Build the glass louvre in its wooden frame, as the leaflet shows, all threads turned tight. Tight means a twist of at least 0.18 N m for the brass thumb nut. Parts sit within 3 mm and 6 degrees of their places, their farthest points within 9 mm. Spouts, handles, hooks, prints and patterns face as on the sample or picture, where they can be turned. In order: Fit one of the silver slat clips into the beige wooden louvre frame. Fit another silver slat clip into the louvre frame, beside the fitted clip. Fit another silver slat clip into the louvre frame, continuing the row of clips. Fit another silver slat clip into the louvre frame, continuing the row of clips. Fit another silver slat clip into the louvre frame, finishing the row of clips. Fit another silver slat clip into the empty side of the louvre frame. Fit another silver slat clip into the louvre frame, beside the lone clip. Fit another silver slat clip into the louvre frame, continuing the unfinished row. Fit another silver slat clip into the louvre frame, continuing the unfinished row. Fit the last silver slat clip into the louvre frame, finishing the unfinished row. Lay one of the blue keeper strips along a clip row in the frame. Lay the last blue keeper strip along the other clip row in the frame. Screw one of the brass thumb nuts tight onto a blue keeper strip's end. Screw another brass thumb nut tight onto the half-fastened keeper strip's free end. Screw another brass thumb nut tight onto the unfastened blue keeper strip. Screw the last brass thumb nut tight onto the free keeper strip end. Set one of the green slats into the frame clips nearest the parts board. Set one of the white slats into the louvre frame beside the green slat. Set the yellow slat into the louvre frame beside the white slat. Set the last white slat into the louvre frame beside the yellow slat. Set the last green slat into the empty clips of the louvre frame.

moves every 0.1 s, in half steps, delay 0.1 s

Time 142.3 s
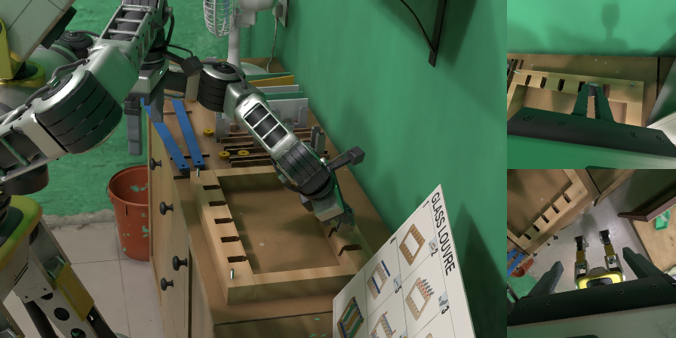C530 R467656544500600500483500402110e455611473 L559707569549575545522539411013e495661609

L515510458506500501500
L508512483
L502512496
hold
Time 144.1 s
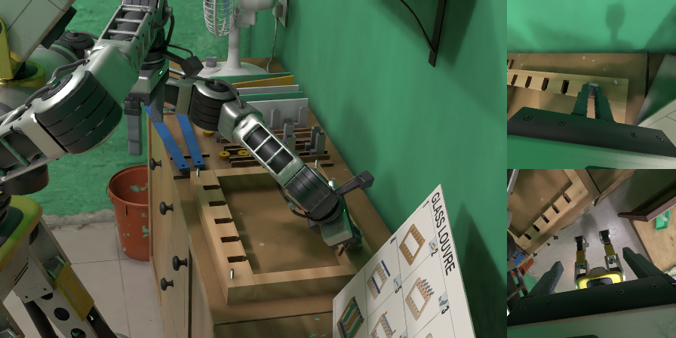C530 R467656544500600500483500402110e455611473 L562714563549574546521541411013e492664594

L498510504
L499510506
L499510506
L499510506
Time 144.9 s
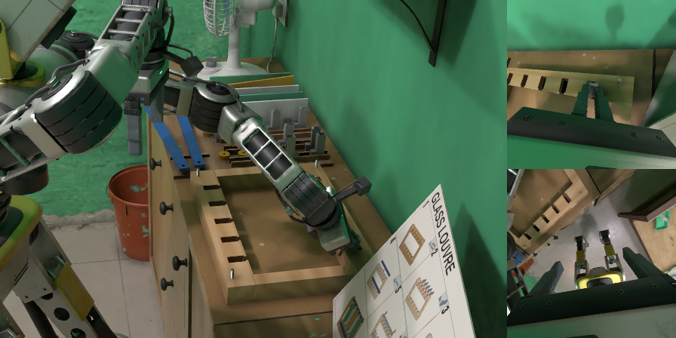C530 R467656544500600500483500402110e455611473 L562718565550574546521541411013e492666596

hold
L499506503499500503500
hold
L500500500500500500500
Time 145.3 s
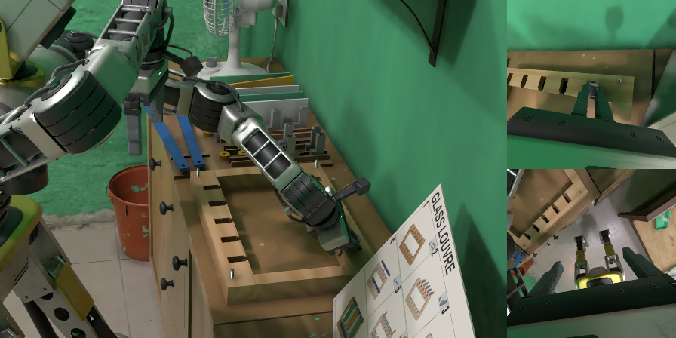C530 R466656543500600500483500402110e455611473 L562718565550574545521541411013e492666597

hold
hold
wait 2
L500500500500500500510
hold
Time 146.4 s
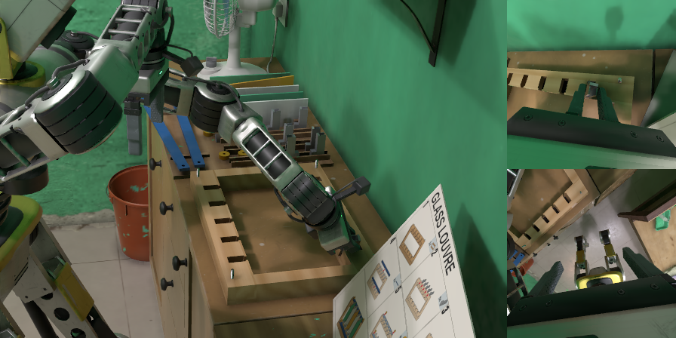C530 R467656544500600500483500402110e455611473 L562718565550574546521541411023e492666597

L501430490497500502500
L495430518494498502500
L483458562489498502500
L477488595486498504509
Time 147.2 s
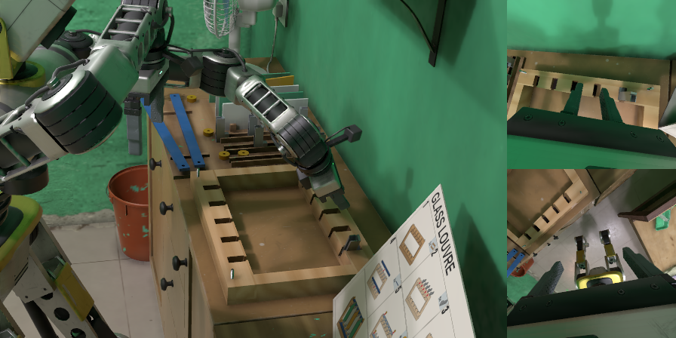C530 R467656544500600500483500402110e455611473 L556705585546581537521531407032e494660627

L472510605487498506500
L474506604487498506500
L474508604487496506500
L472508605486496504500
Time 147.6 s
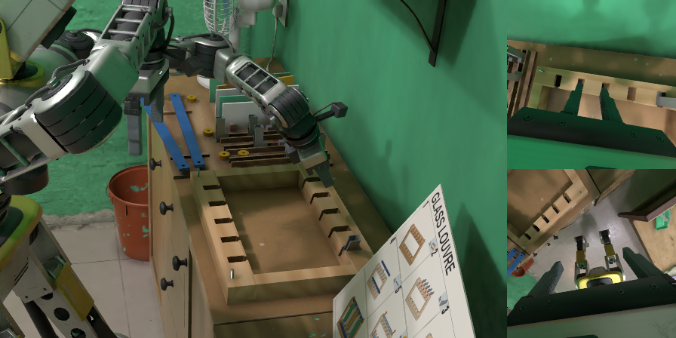C530 R467656544500600500483500402110e455611473 L550707607542586530521522405032e486660650

L472506605486498504500
L472506605489498505500
L474506604489498505500
L472508603487498506500
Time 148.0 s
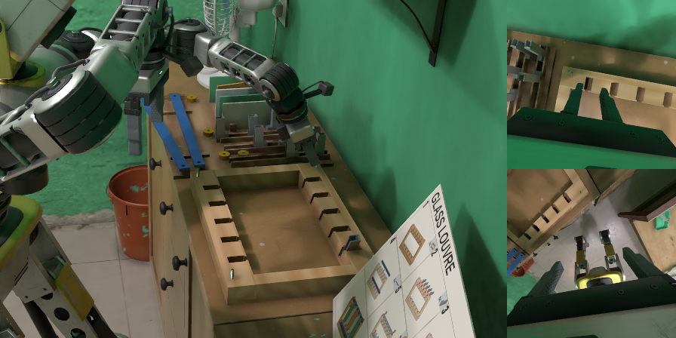C530 R467656544500600500483500402110e455611473 L544708630539589522523514404032e472660668

L472508603486498504500
L472508603486498504500
L474506602488498503500
L479504584491498504500
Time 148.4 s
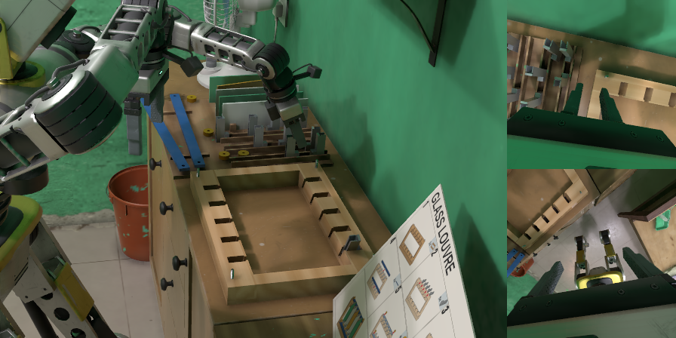C530 R467656544500600500483500402110e455611473 L538710652535593514523505403032e456657680

L486502558492498503500
L491502533
L495502518498500501500
L498502508
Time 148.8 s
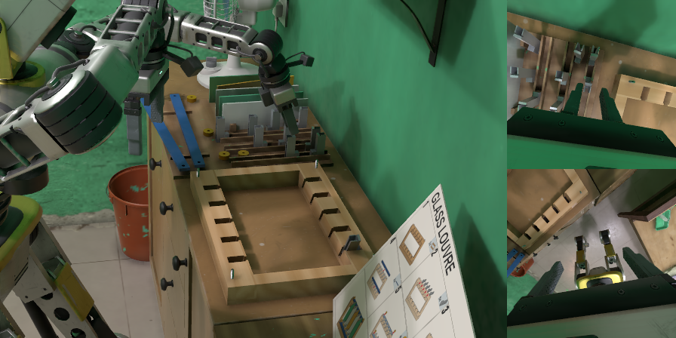C530 R467656544500600500483500402110e455611473 L535710665534594508524500403032e448655683

L499500503
hold
hold
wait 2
L502516499500498500500
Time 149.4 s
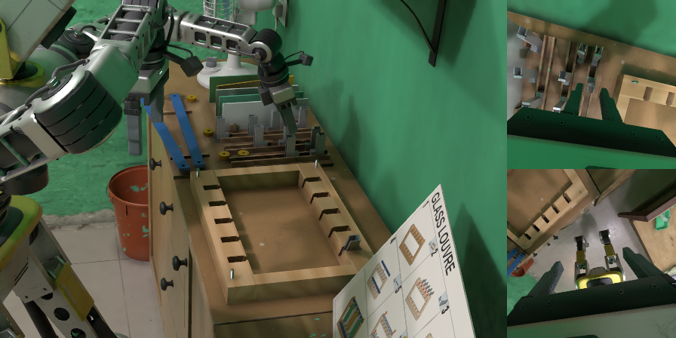C530 R467656544500600500483500402110e455611473 L534710666533594508524500403032e448655684

L502532499
L500540500500498500500
L500538500
L500526500
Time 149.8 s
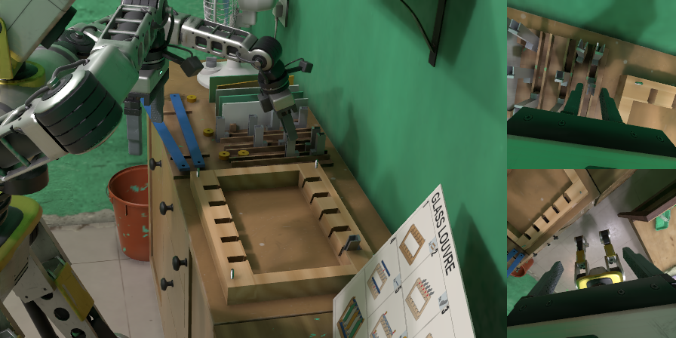C530 R467656544500600500483500402110e455611473 L535716666533594509526500403032e448656683

L500514500
L500506500
hold
hold
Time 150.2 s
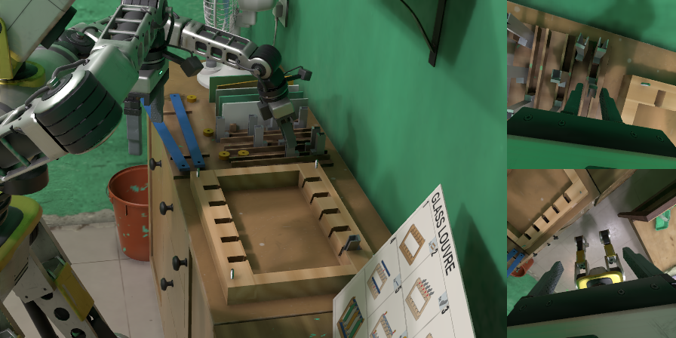C530 R467656544500600500483500402110e455611473 L535720666533594509526500403032e449657683

L500500500500500500468
hold
hold
hold
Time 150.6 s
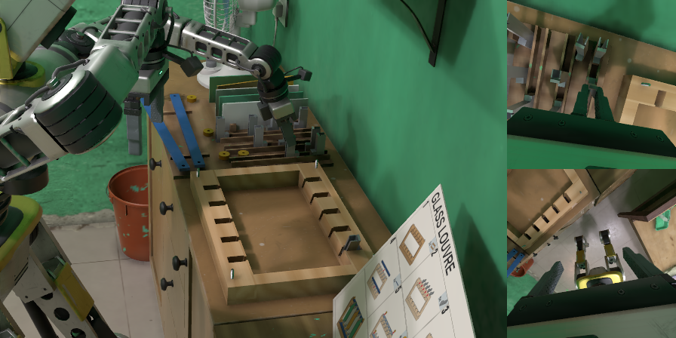C530 R467656544500600500483500402110e455611473 L535720666533594509526500403013e449657683

L500496500
L500484500
L502466499
L503440491501500502500
L507424474504500502500
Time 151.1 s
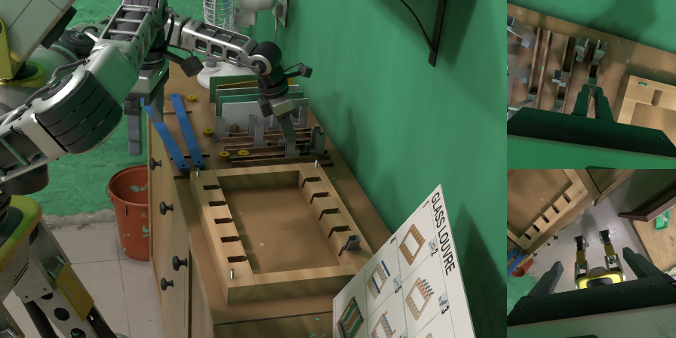C530 R467656544500600500483500402110e455611473 L535716666533594509526500403013e448656683

L515434444508500502500
L520460419511500502500e559498473
L526486406512502504500
L528500402514500503500
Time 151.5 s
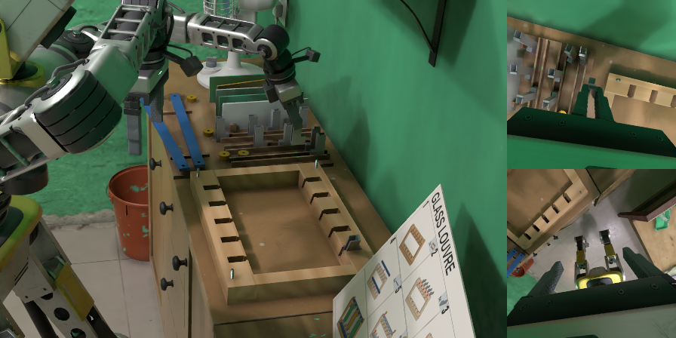C530 R467656544500600500483500402110e455611473 L537704655532594513526505403013e456656680

L527508400514500503500
L526508398514500503500
L526508398512502504500
L527508400512502504500
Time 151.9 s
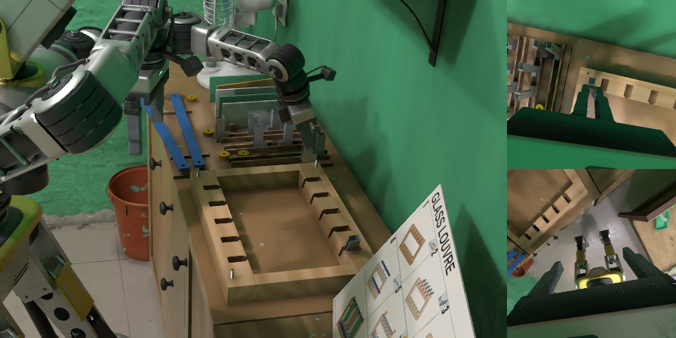C530 R467656544500600500483500402110e455611473 L543704634530593523525515404013e472658668

L527508400514500503500
L527508400514500503500
L527506400514502503500
L527506400514502503500
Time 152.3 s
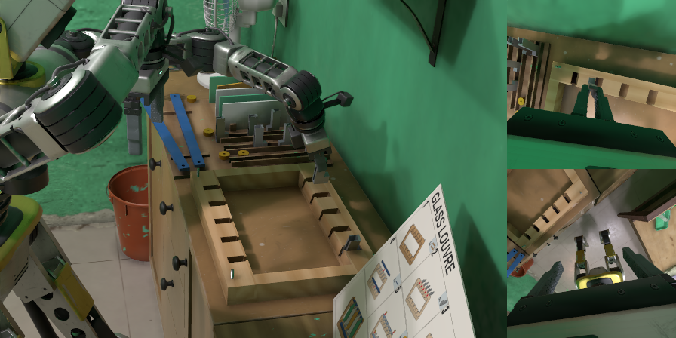C530 R467656544500600500483500402110e455611473 L549706613527591532524526406013e486660649

L526506398514500503500
L526506398511500502500
L525506404511502502500
L523506412511502502500
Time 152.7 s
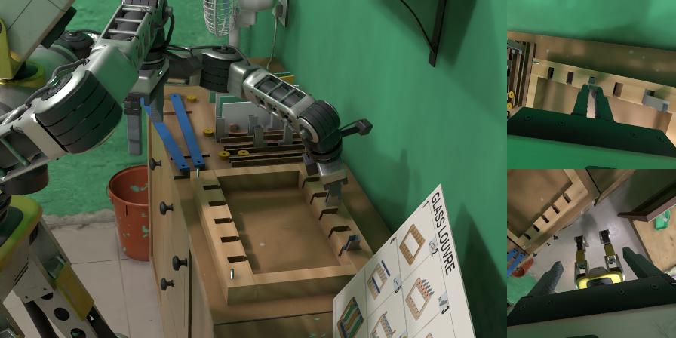C530 R467656544500600500483500402110e455611473 L555707592524588541523535409013e494659624

L516508434510502501500
L511508459
L506510484502500499500
L503508498
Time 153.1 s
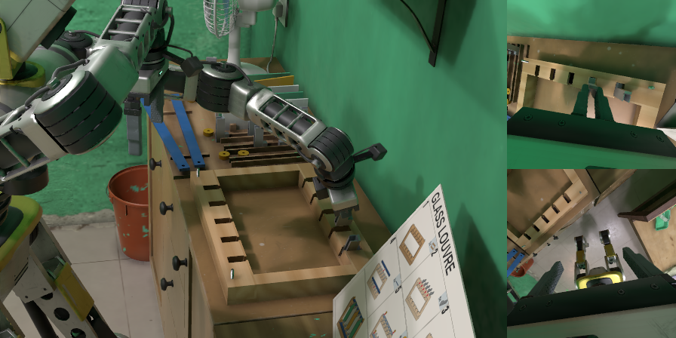C530 R467656543500600500483500402110e455611473 L558709577524585546522542412013e494659603

L499506503
hold
hold
L500500500501500502500
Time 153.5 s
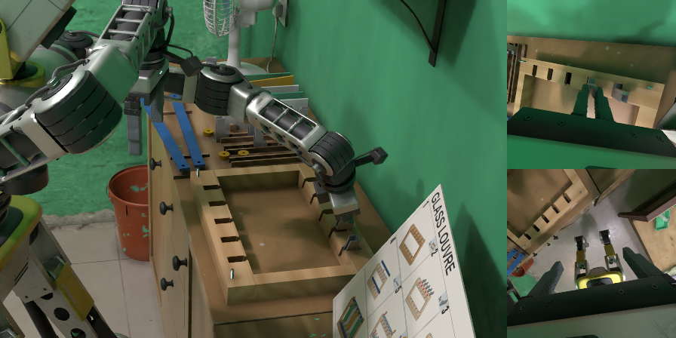C530 R467656544500600500483500402110e455611473 L558710577524585546522542412013e494660602

hold
hold
hold
L500500500
L501504502498498501500
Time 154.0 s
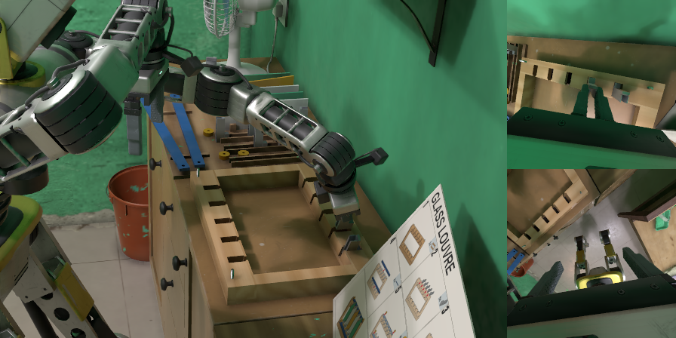C530 R467656544500600500483500402110e455611473 L558710577524585547522542412013e494660602

L501508504
L499510506
L499510506
L499510506
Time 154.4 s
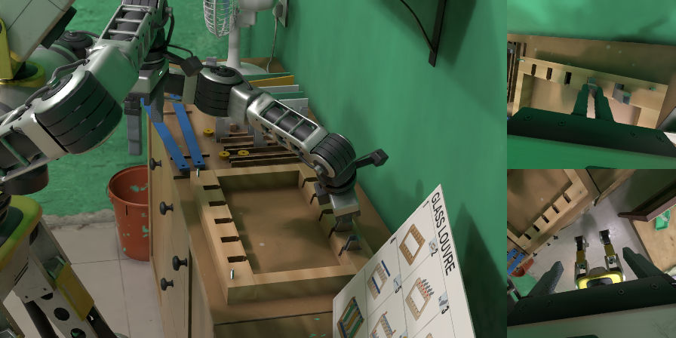C530 R467656544500600500483500402110e455611473 L558712578523586546522542412013e494660602

L499512506
L498512504
L498510504
L499510503
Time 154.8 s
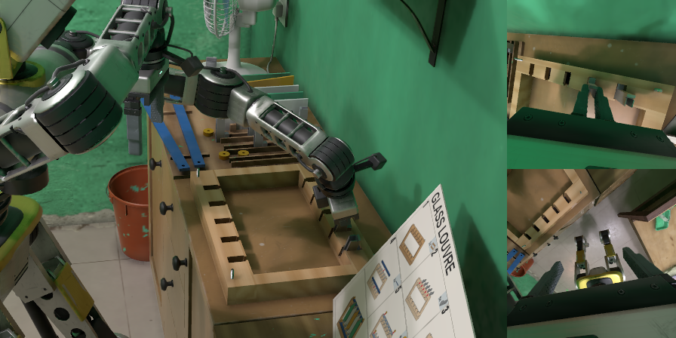C530 R467656544500600500483500402110e455611473 L558715579523586546522542412013e494662603

L501510504
L499510506
L498510504
L498510504
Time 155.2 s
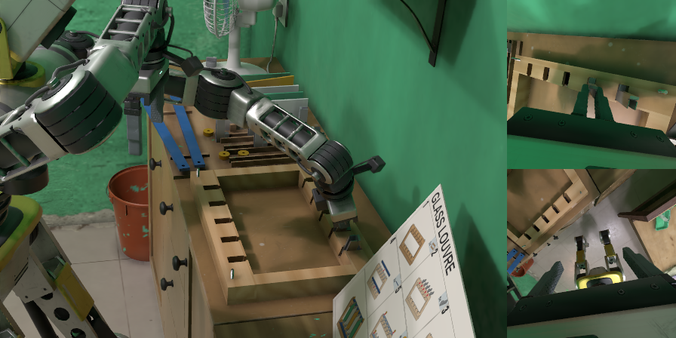C530 R467656544500600500483500402110e455611473 L558717580523586546522542412013e494663604

L499510506
L499510506
L499508506
L499506503
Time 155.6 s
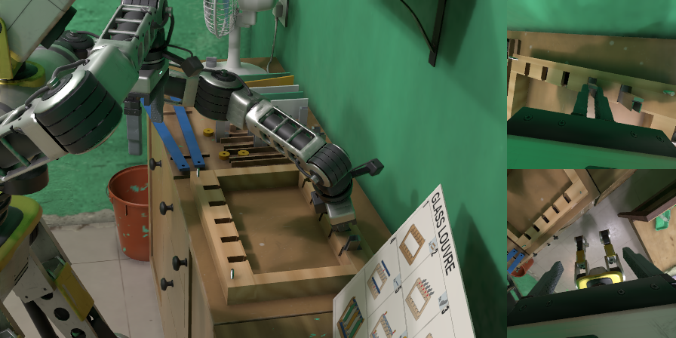C530 R467656544500600500483500402110e455611473 L558719581523586546522542412013e494664605

hold
hold
L500500500500500500500
hold
hold
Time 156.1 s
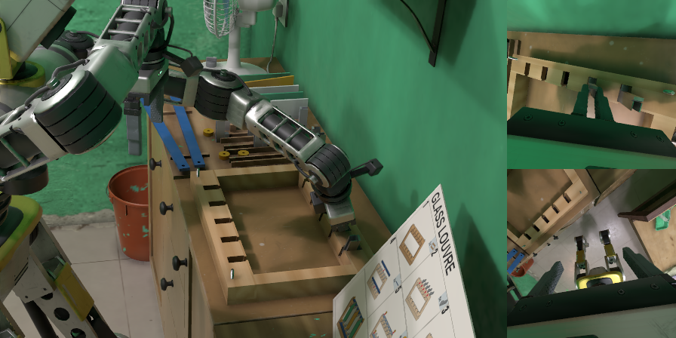C530 R467656544500600500483500402110e455611473 L558719581524585546522542412013e494664606

hold
L501500502500500500510
hold
hold
hold
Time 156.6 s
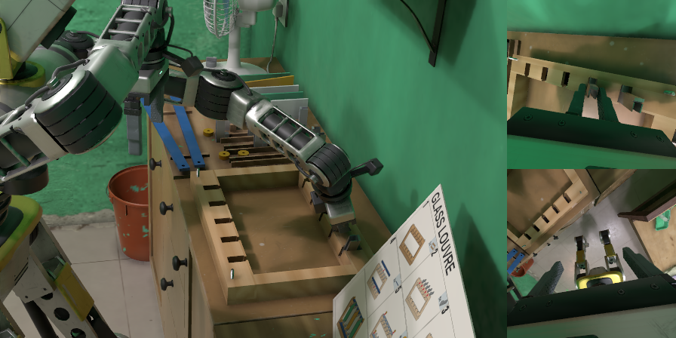C530 R467656544500600500483500402110e455611473 L558719581523586546522542412023e494664606

L501496497
L502486492
L499466488498500501500
L497438492
L490432514494500499500
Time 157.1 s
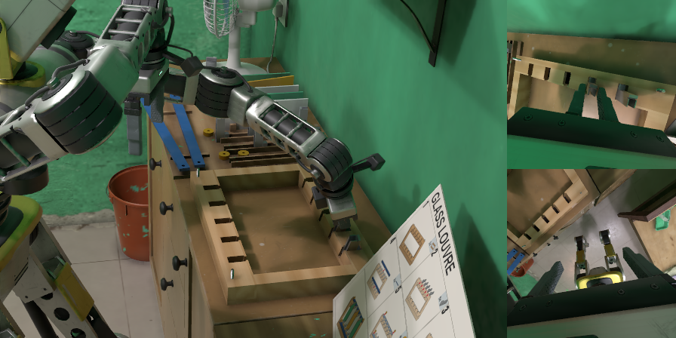C530 R467656543500600500483500402110e455611473 L558714579523586546522541412023e494662605

L475458553492500498500
L462490588489500498509
L459504600489498498500
L456506599489498498500
